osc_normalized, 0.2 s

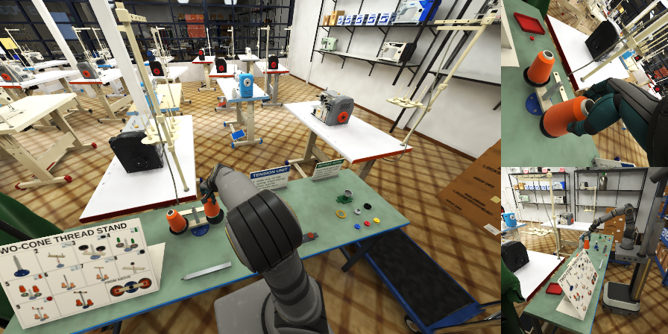R 497 129 231, -1 0 -100, 91 42 -1, 42, tips 12 9 104, 18 64 105, 3 63 105. Base. Camera 19 129 775, 71 -27 -64, -36 -93 0

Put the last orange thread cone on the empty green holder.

[0.060, -0.016, -0.008, -0.001, -0.006, 0.006, 0.32, 0.000, 0.000, 0.000, 0.000, 0.000, 0.000, 0.000, 0.000, 0.000, 0.000, 0.000, 0.000]
